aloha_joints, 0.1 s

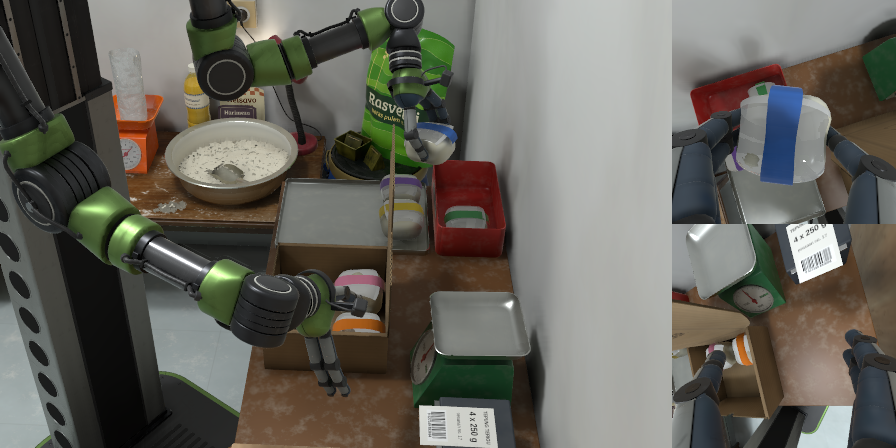R joints -6 19 66 63 -89 63, 582 -6 187, 17 44 -88, 40 -85 -35, 126, tips 0 -75 146, 12 74 147, -12 74 147. L joints 51 -1 107 47 -110 57, 420 472 250, 40 12 -91, 21 -98 -3, 75, tips 0 46 145, 12 -45 147, -12 -46 147. Torso joints 829. Base. Camera 1142 -751 1098, -49 63 -60, 79 61 0
[0.899, -0.009, 1.867, 0.813, -1.917, 0.986, 0.60, 0.000, 0.046, 0.145, 0.012, -0.045, 0.147, -0.012, -0.046, 0.147, -0.111, 0.324, 1.158, 1.105, -1.557, 1.106, 1.00, 0.000, -0.075, 0.146, 0.012, 0.074, 0.147, -0.012, 0.074, 0.147, 0.829, 0.000, 0.000, 0.000]

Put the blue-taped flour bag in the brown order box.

[0.997, -0.162, 1.992, 0.777, -1.919, 0.972, 0.48, 0.000, 0.038, 0.145, 0.012, -0.037, 0.147, -0.012, -0.037, 0.147, -0.111, 0.324, 1.157, 1.105, -1.557, 1.105, 1.00, 0.000, -0.075, 0.146, 0.012, 0.074, 0.147, -0.012, 0.074, 0.147, 0.829, 0.000, 0.000, 0.000]
